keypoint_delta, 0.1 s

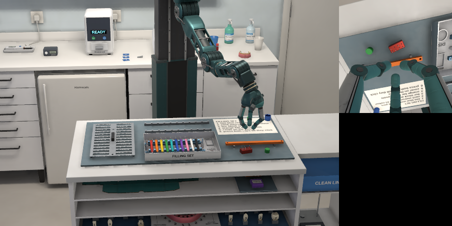R 343 1007 2120, -4 100 0, -79 -3 61, 21, tips 0 -18 152, 16 9 153, -17 10 152. Base. Camera 1139, 0 41 91, 100 0 0

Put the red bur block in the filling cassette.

R508498499505499500504501499i500500500m500500500 B500500500
